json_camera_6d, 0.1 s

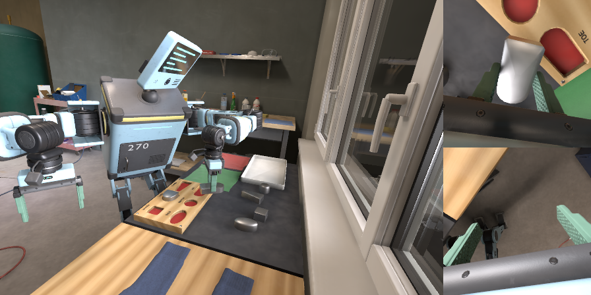R -459 171 580, -7 95 30, -80 12 -59, 110. L -40 153 852, -5 95 30, -23 -30 92, 48. Base. Camera 488, 7 -95 -30
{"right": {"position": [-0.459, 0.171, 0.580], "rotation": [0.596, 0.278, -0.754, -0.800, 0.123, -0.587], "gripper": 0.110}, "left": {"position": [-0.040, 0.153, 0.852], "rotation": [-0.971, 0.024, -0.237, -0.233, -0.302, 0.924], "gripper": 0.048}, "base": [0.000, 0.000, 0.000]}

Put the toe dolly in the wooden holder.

{"right": {"position": [-0.459, 0.171, 0.580], "rotation": [0.596, 0.278, -0.754, -0.800, 0.123, -0.587], "gripper": 0.110}, "left": {"position": [-0.046, 0.148, 0.862], "rotation": [-0.996, -0.071, 0.054, 0.073, -0.297, 0.952], "gripper": 0.038}, "base": [0.000, 0.000, 0.000]}
